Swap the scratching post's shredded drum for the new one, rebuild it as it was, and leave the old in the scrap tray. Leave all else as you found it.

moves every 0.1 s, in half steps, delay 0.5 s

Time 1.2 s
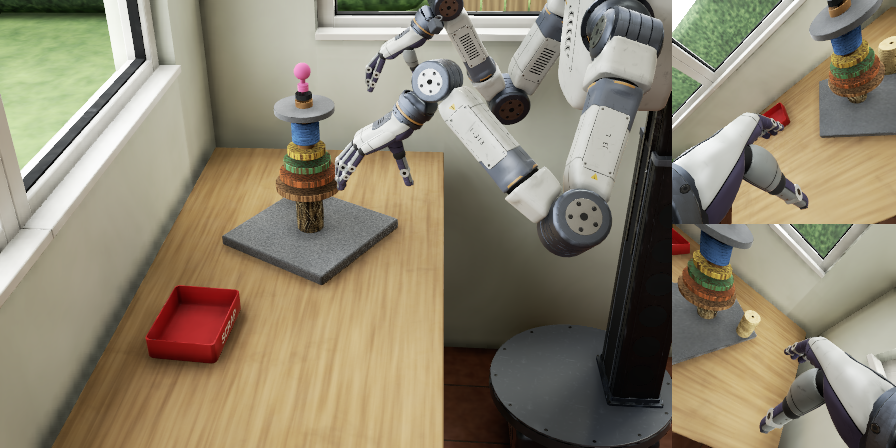C531 R528675701500600500401500510096t515488623i521606624m504606625r487607622l472604602e596692719 L512672582500600500599500489096t515512623i521394624m504394625r487393622l472396602e590671537

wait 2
Ri501500500r500489501l500498501
Ri502500500m501500500r500458494l502476507
Rm502500500r502436467l506446496
Rm502500500r503448447l507438468
Ri501500500r502475456l504461454
Rl502488462
hold
Rr500501495l501501494
Rl500500498 B500503501
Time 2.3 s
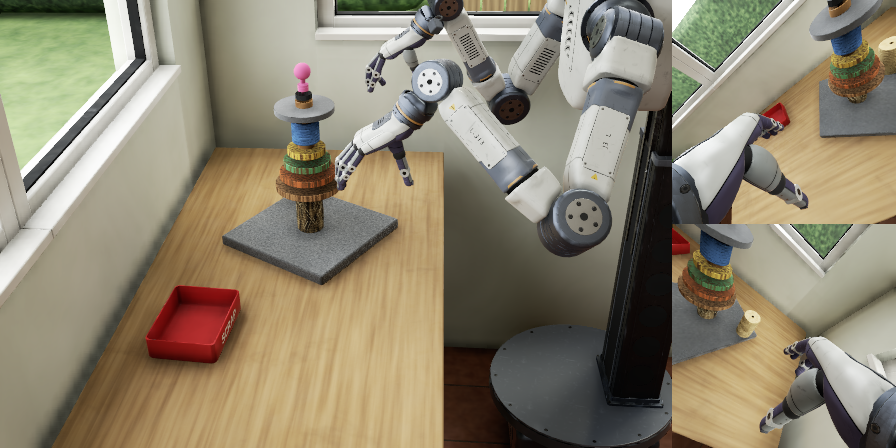C531 R528675701500600500401500510096t515488623i523605624m505606625r488564615l474578609e596692719 L512672582500600500599500489096t515512623i521394624m504394625r487393622l472396602e590671537

B500512504
B500523509
B500535513
B501546517
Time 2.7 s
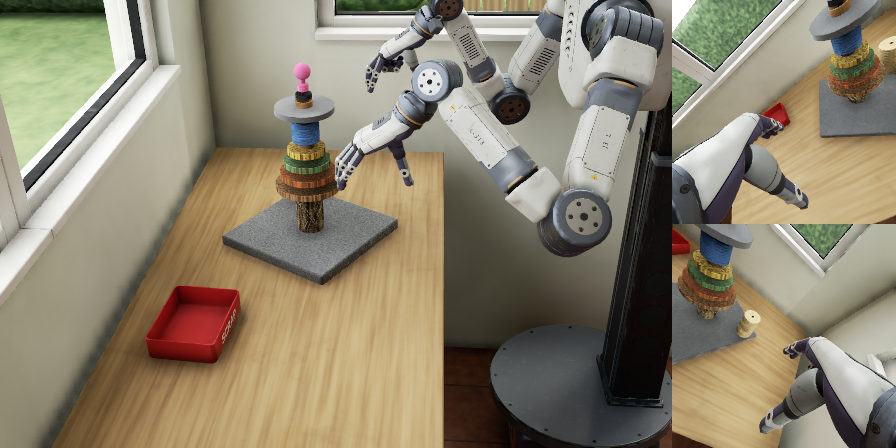C531 R528675701500600500401500511096t515488623i524605624m506606625r490539571l479539562e596692719 L512672582500600500599500490096t515512623i521394624m504394625r487393622l472396602e590671537

B502554520
B502560523
B503564525
B505566525
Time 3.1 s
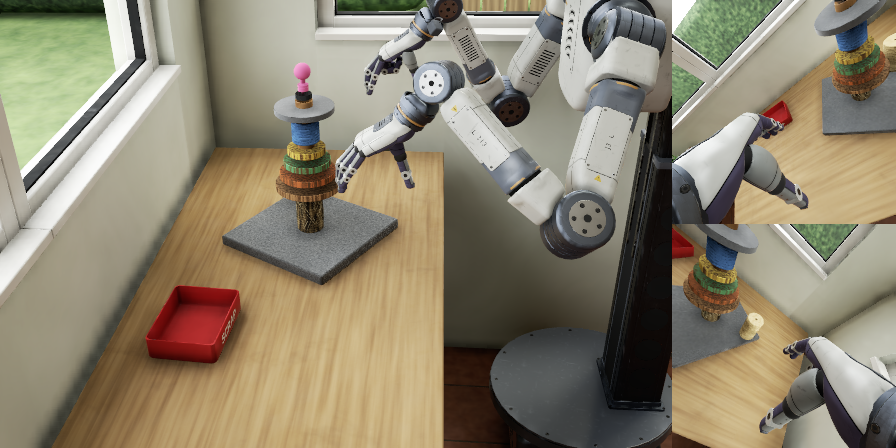C531 R527675698500600500400500510096t515488623i524605624m506606625r490540567l478539560e595692714 L512672579500600499600500490096t515512623i521394624m504394625r487393622l472396602e590671532

B506567525
B507565524
B508559523
B508553521
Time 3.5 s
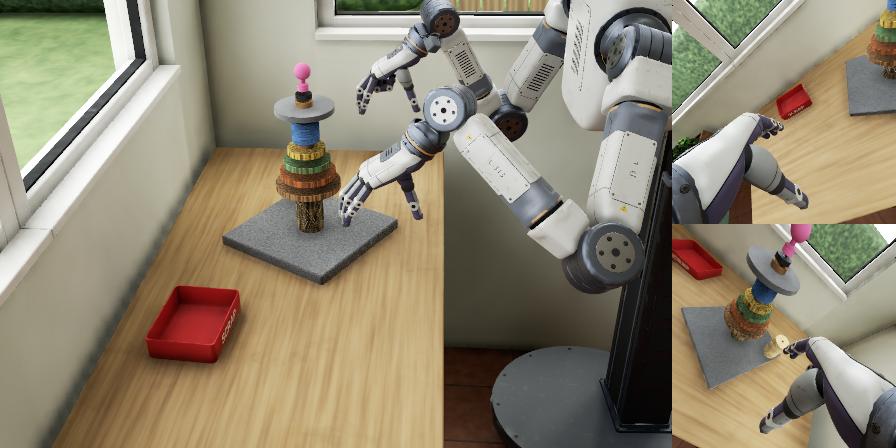C531 R522675666500600500400500503096t515488623i524605624m506606625r490540567l478539560e588692689 L514672547500600500600500497096t515512623i521394624m504394625r487393622l472396602e595671507

B507545518
B506535513
B505525509
B503513505
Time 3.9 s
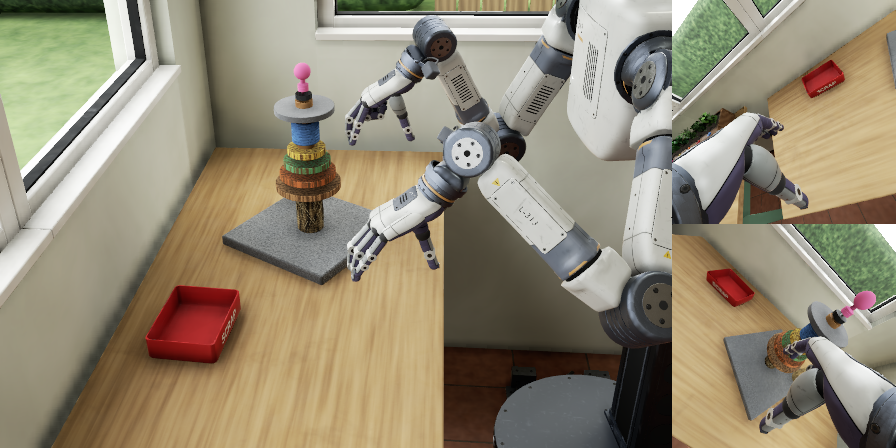C531 R516675628500600500400500496096t515488623i524605624m506606625r490540567l478539560e580692657 L517672509500600500600500504096t515512623i521394624m504394625r487393622l472396602e600671476

hold
hold
hold
hold
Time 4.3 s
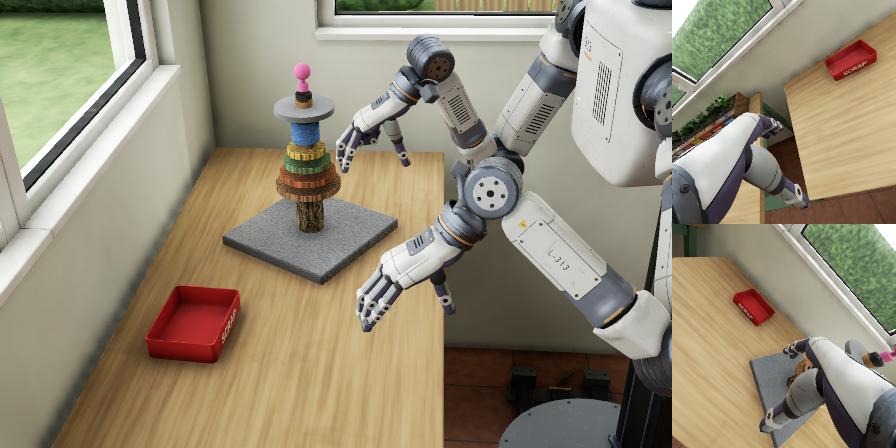C531 R512675602500600501400500491096t515488623i524605624m506606625r490540567l478539560e575692634 L520672482500600500600500509096t515512623i521394624m504394625r487393622l472396602e605671454

hold
hold
hold
hold
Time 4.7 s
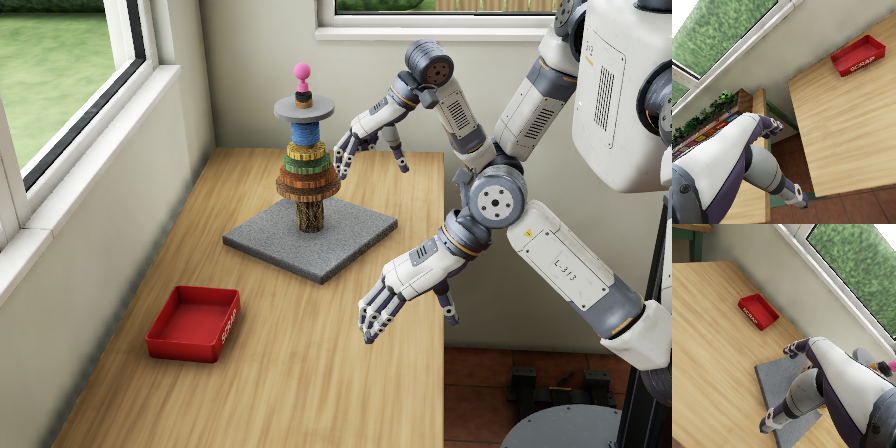C531 R511675598500600500401500490096t515488623i524605624m506606625r490540567l478539560e574692630 L520672479500600500599500510096t515512623i521394624m504394625r487393622l472396602e605671450

R500504500 L500504500
R500514500e500514500 L500516500e500514500
R500532500e498532499 L500532500e500532500
R500548500e500546500 L500546500e500546500
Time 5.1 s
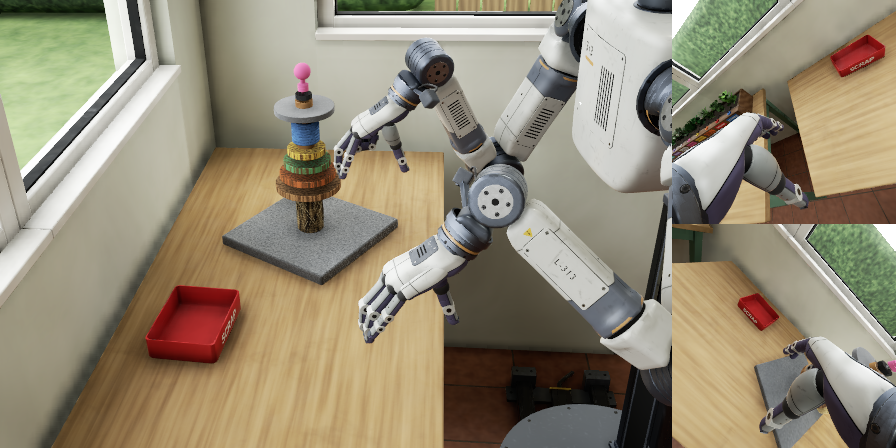C531 R511675598500600500401500490096t515488623i524605624m506606625r490540567l478539560e574692630 L520672478500600500599500510096t515512623i521394624m504394625r487393622l472396602e605671450

R498558499e508552502 L498556499e504552500
R500556500e508550502 L500556500e506550501
R500550500e503548502 L500552500e502548501
R500544500e500546500 L500546500e500546500
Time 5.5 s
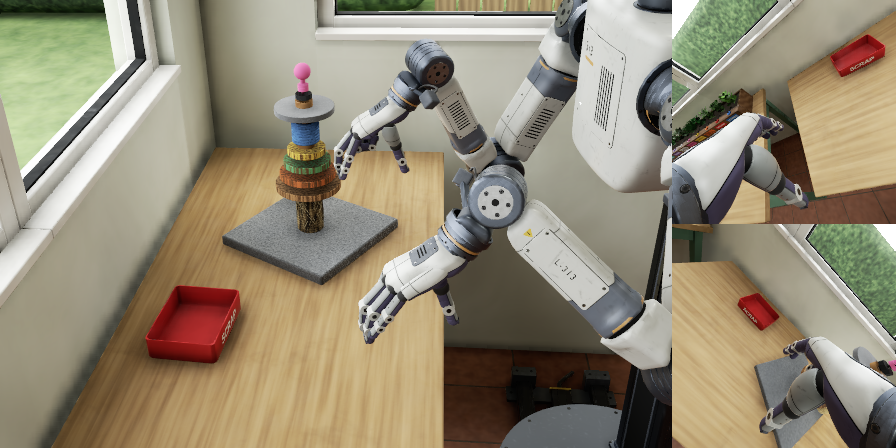C531 R511676598500600500401500490096t515488623i524605624m506606625r490540567l478539560e574693630 L520673478500600500599500510096t515512623i521394624m504394625r487393622l472396602e606671450

R500546500e500546500 L500546500e500546500
R500544500e498546499 L500544500e500546500
R500544500e498544499 L500542500e498546499
R500538500e494544499 L500540500e496544500
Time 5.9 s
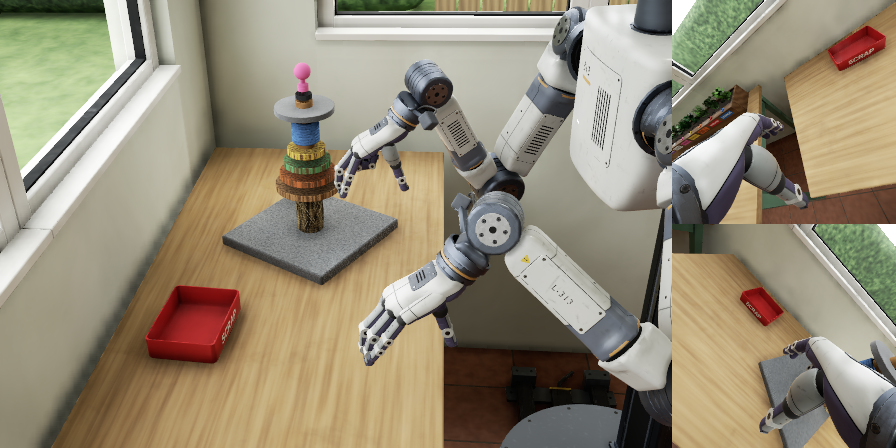C531 R511686598500600500401500490096t515488623i524605624m506606625r490540567l478539560e576703631 L520684478500600500599500510096t515512623i521394624m504394625r487393622l472396602e606681451

R500530500e489538496 L500530500e492538498
L500514500
hold
hold
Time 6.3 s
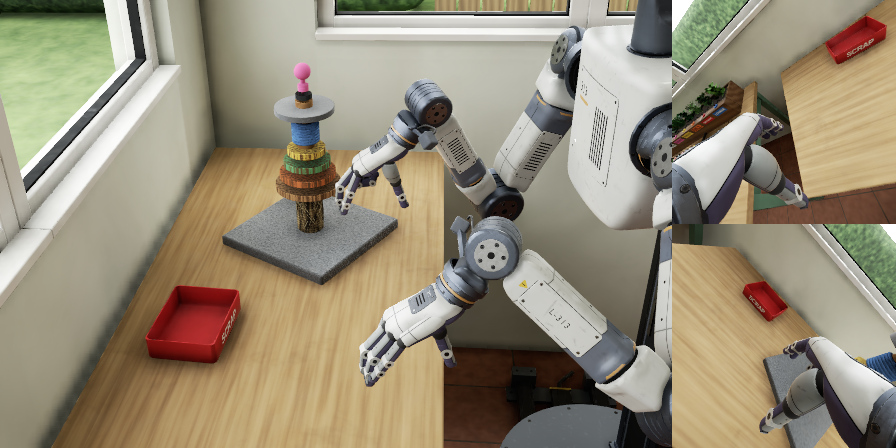C531 R511695598500600500401500490096t515488623i524605624m506606625r490540567l478539560e576712631 L520693479500600500599500510096t515512623i521394624m504394625r487393622l472396602e606690451

hold
hold
R498498499t500501500i500499500m500499500e492496516
R496484495499498502500t500512501i500485501m500488500e458466589
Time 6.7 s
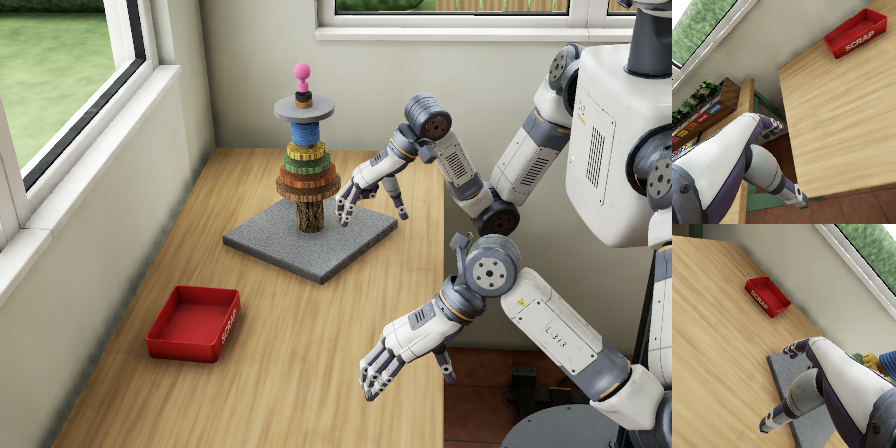C531 R511701598500600500401500490096t515488623i524605624m506606625r490540567l478539560e574719630 L520698478500600500599500510096t515512623i521394624m504394625r487393622l472396602e605697450

R500478500500500500500i500485501e436436639
R501478505501502498500t500514501i500487500m500488500e442436612
R502458504498504499500t500511500i500489500m500488500e435416594
R500428496498504499500t500512500i500488500m500488500e412376597
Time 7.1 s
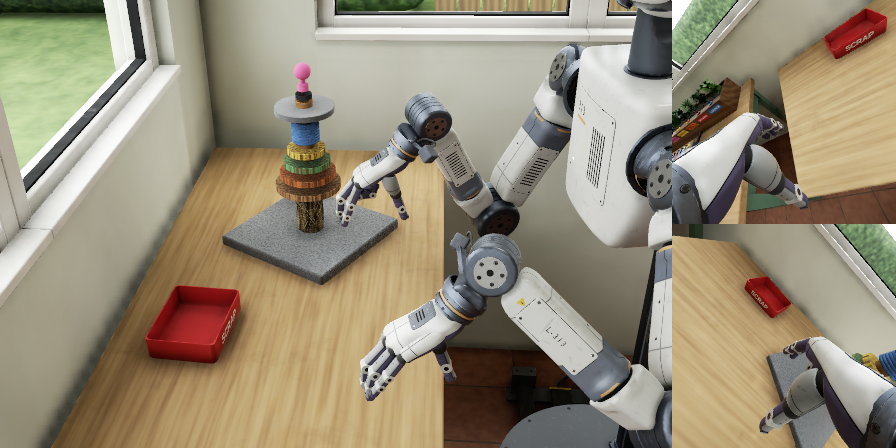C531 R511701598500600500401500490096t515488623i524605624m506606625r490540567l478539560e574718630 L520698479500600500599500510096t515512623i521394624m504394625r487393622l472396602e605697450

R500400500500506500500t500513500i500489500m500488500e400334601
R500388504499506497500t500505500i500495500m500490500e413322576
R501380503498506499500t500503500i500497500m500495500e431324552
R500376500498506499500t500503500m500496500e448334532
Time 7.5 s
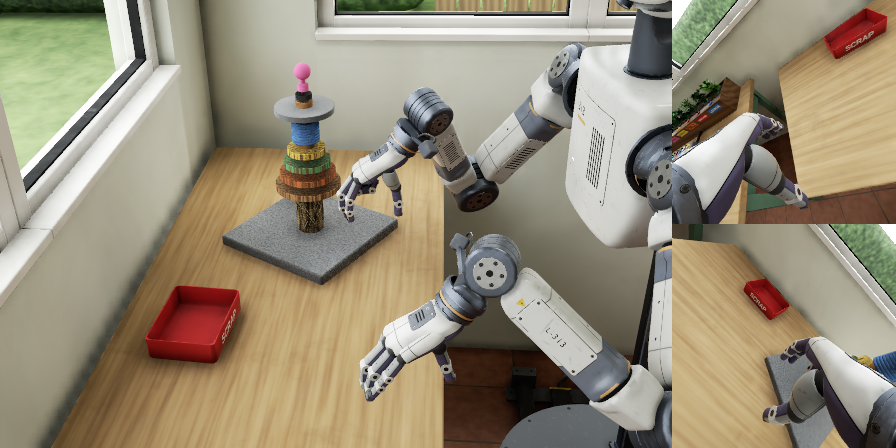C531 R511698598499600501400499490077t515500624i524590625m506594625r490540567l478539560e565709649 L520698479500600500599500510096t515512623i521394624m504394625r487393622l472396602e605697450

R500374500500506500500e463344520
R500374500500506500500t500502500i500498500e477352512
R498376503498506499500t501510499i500494500m500494499r500500498l501500498e487364506
R495376509498506499500t500501500i501500500m501500500r500500499l501500500e501374505
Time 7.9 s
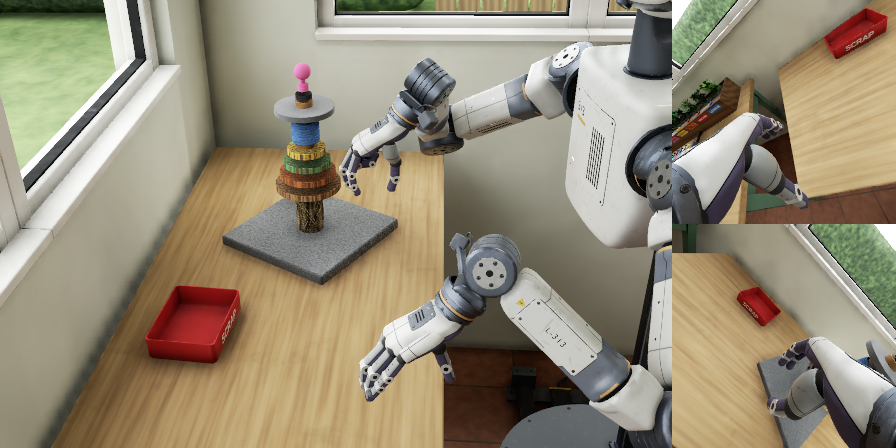C531 R511681598499600501400499493050t515514624i524578625m506580625r490540566l478539560e547682665 L520698479500600500599500510096t515512623i521394624m504394625r487393622l472396602e605697450

R485384521500508500500i500502500m500501500e513390510
R470394538500508500500i500503500r500500501l500500501e531396523
R456412558500508500500e546410537
R444434578500508500500e556430547
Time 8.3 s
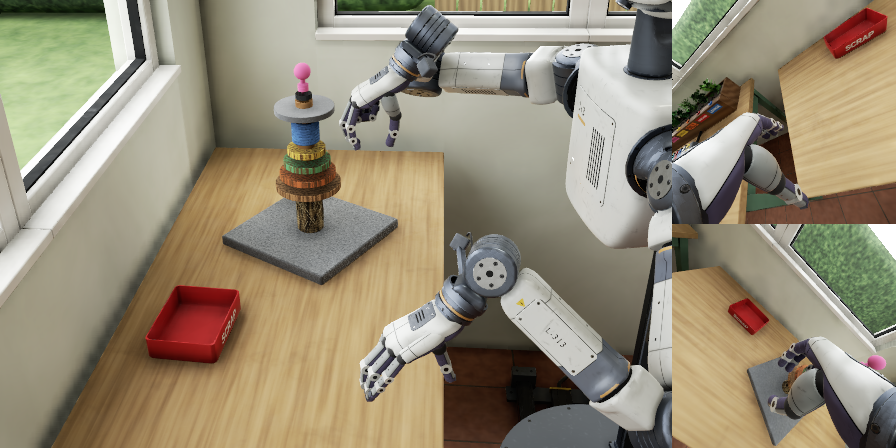C531 R511657598500600501400500497045t515516624i524576625m506576625r490540566l478539560e539651670 L520698478500600500599500510096t515512623i521394624m504394625r487393622l472396602e605697450

R434460591499508502500e558454551
R428484597499508502500e546482544
R427500599500506500500
R428508597500506500500
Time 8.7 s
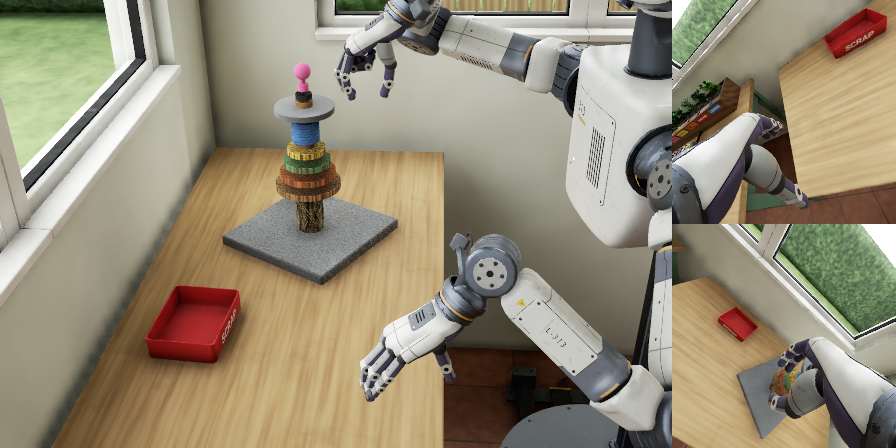C531 R508634601500600500400500503043t515518624i524576625m506576625r490540566l479539559e541628672 L520698478500600500599500510096t515512623i521394624m504394625r487393622l472396602e605697450

R429508595500506500500
R436508588501506503500
R448506571501506503500
R462506552
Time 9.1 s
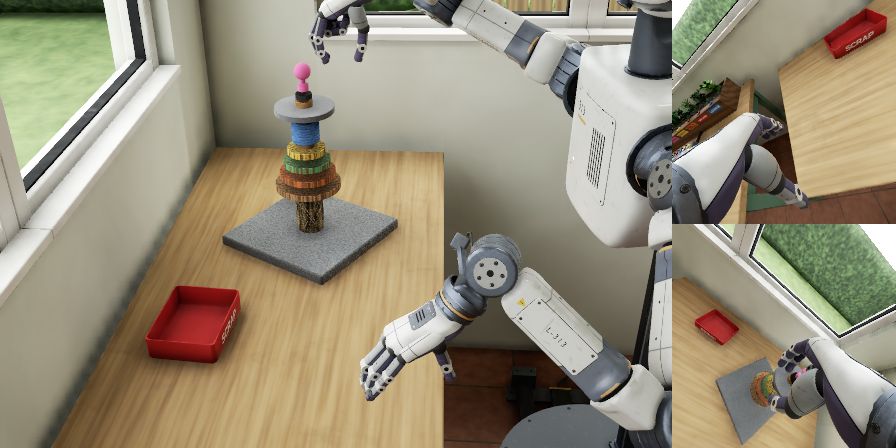C531 R498625615500600500400500507044t515517624i524576625m506576625r490540566l479539560e551618681 L520698479500600500599500510096t515512623i521394624m504394625r487393622l472396602e605697450

R477504531
hold
hold
hold
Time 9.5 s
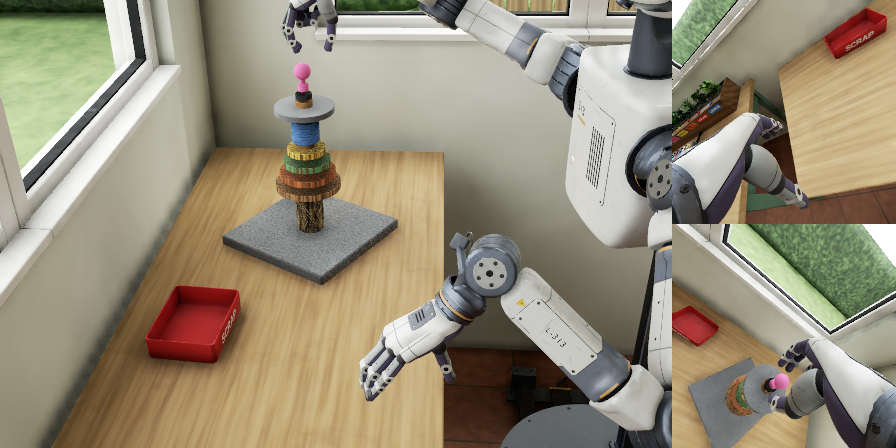C531 R482626636501600500401501512044t515517624i524576625m506576625r490540566l479539560e554622685 L520698479500600500599500510096t515512623i521394624m504394625r487393622l472396602e605697450

hold
R498500499
hold
hold
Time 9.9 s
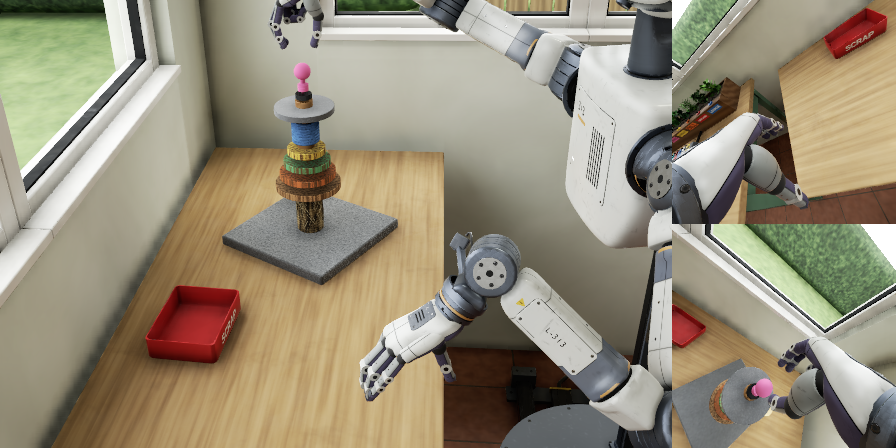C531 R477627643500600500401500513044t515517624i524576625m506576625r490540566l479539560e554623686 L520698479500600500599500510096t515512623i521394624m504394625r487393622l472396602e605697450

hold
R501508498505500499500t500498500i500502500m500502500
R502518497513500498500
R504534493521500496500e496496495
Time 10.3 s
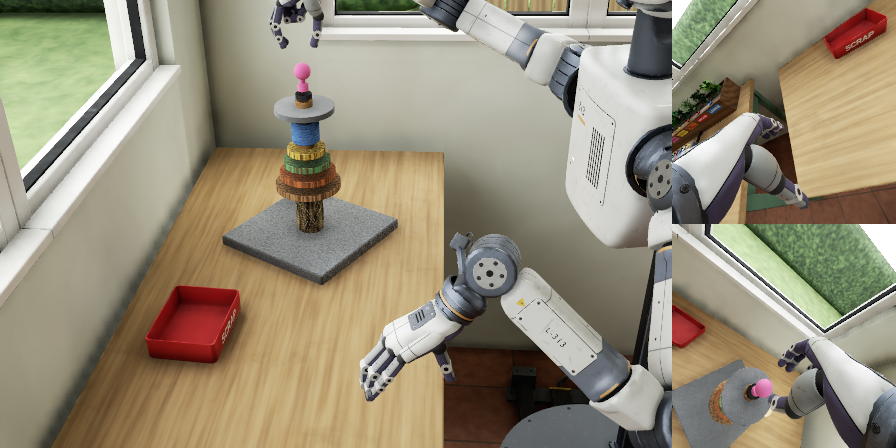C531 R477627643500600500401500513044t515517624i524576625m506576625r490540566l479539560e554623686 L520698479500600500599500510096t515512623i521394624m504394625r487393622l472396602e605697450

R505544491524500496500
R506560494518500497500
R504568498510500499500
R502562501
R499544502
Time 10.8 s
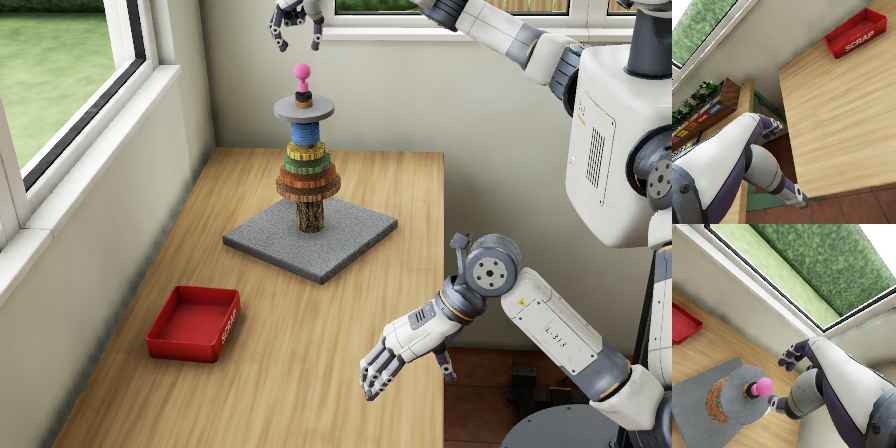C531 R477629643501600505401500513047t515516624i524578625m506578625r490540566l479539560e554623685 L520698479500600500599500510096t515512623i521394624m504394625r487393622l472396602e605697450

R500522500
hold
hold
R500500500
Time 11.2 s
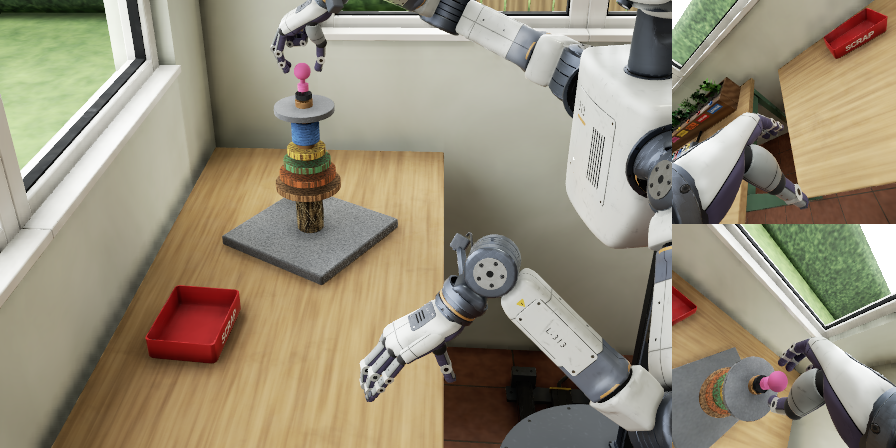C531 R478640642502599516401500513047t515515624i524578625m506578625r490540566l479539560e554625686 L520698478500600500599500510096t515512623i521394624m504394625r487393622l472396602e605697450

hold
hold
R500504500t500513500i500488500m500488500
R502506501
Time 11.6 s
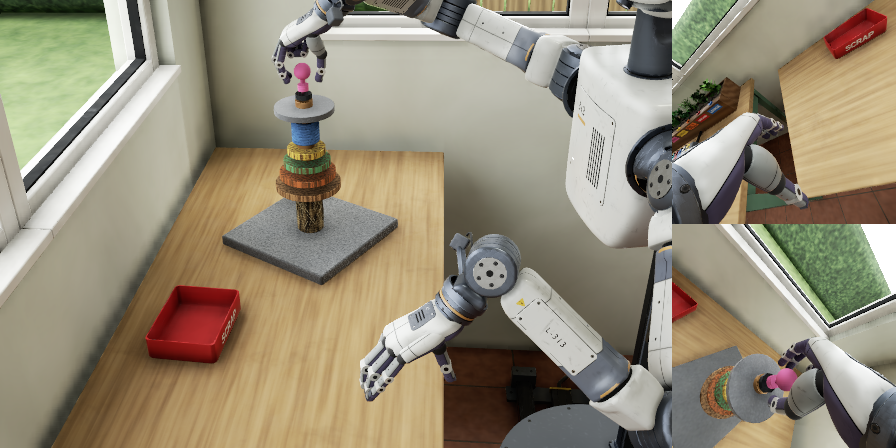C531 R478644642502599516401500513047t515515624i524578625m506578625r490540566l479539560e555628687 L520698478500600500599500510096t515512623i521394624m504394625r487393622l472396602e605697450

R502506501t500512500i500487500m500488500
Rt500511500i500488500m500488500
Rt500505499i499496499m500497499r500500499
Rt502521492i498489496m500489495r500500498l500500498
Rt500503499i500497499m500497499r500501500l501500500
Rt501516495i499491498m500490497r500501499l500500499
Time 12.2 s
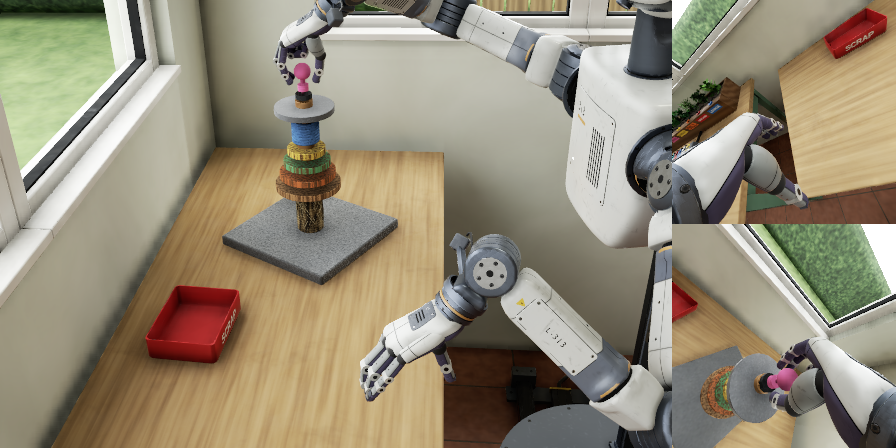C531 R478645642502599516401500513030t515524625i524569626m506569626r490540566l479539560e555628687 L520698478500600500599500510096t515512623i521394624m504394625r487393622l472396602e605697450

Rt503531486i497483494m499483493r500500497l500501498
Rt506544474i496477489m498477487r500500497l501500497
Rt505540478i496479490m498480489r500500497l501501497
Rt505536481i497480491m499483490r500500497l501501498
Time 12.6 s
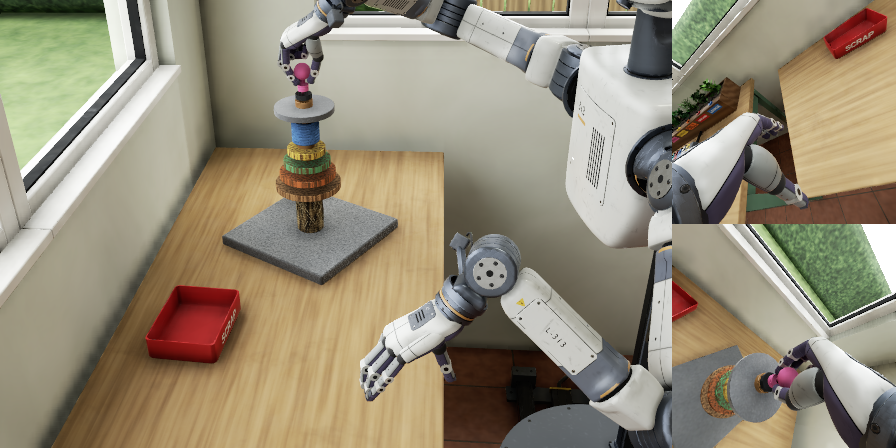C531 R478646642502599516401500513011t515534624i523559624m506561624r490540566l479539559e555628687 L520698479500600500599500510096t515512623i521394624m504394625r487393622l472396602e605697450

Rt503532484i497483493m498485492l500500498
Rt501527487i494486494m497487493r500500497l500500498
R498496496t500522491i495488495m496489495l500500498
R498490499t501520492i496489495m498490495r500501497l500501498
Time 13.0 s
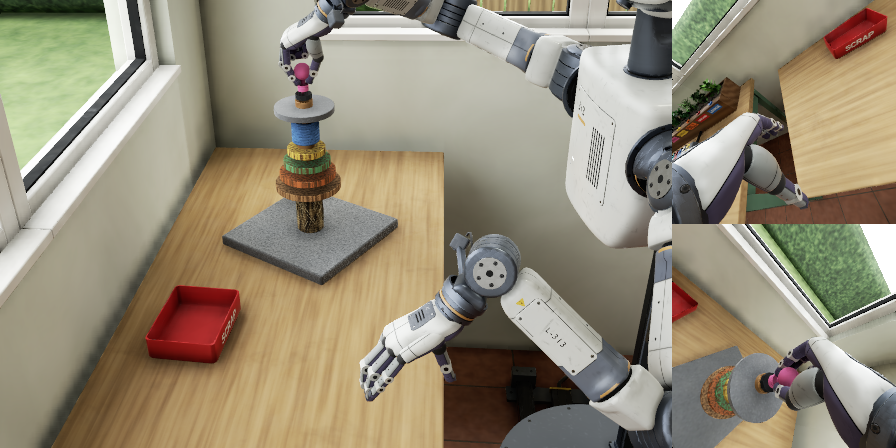C531 R478646642501599516401499513007t515536623i523558625m507558625r490540563l479540556e555629688 L520698479500600500599500510096t515512623i521394624m504394625r487393622l472396602e605697450

R498484499t501519493i496489496m499491496l500501498
R497476501r500501498
R497470501t502519493l500501499
R501474498i498488496m499489496r500501499l500501499
